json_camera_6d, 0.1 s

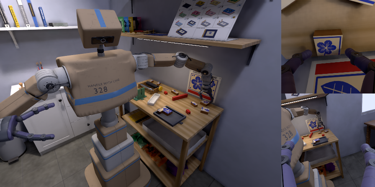R -319 93 473, 89 -15 42, 42 62 -66, 126, tips 0 -74 146, 0 74 147. L 559 55 1151, 26 76 59, -55 -38 74, 64, tips 0 41 146, 0 -39 146. Base. Camera 634, -1 -89 -46
{"right": {"position": [-0.319, 0.093, 0.473], "rotation": [0.161, -0.770, -0.617, 0.419, 0.620, -0.664], "gripper": 0.126, "thumb": [0.000, -0.074, 0.146], "index": [0.000, 0.074, 0.147]}, "left": {"position": [0.559, 0.055, 1.151], "rotation": [-0.791, 0.522, -0.320, -0.553, -0.384, 0.740], "gripper": 0.064, "thumb": [0.000, 0.041, 0.146], "index": [0.000, -0.039, 0.146]}, "base": [0.000, 0.000, 0.000]}

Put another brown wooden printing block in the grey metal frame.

{"right": {"position": [-0.319, 0.093, 0.473], "rotation": [0.160, -0.770, -0.617, 0.419, 0.619, -0.664], "gripper": 0.126, "thumb": [0.000, -0.074, 0.146], "index": [0.000, 0.074, 0.147]}, "left": {"position": [0.559, 0.069, 1.157], "rotation": [-0.790, 0.523, -0.321, -0.554, -0.382, 0.740], "gripper": 0.066, "thumb": [0.000, 0.042, 0.146], "index": [0.000, -0.041, 0.147]}, "base": [0.000, 0.000, 0.000]}
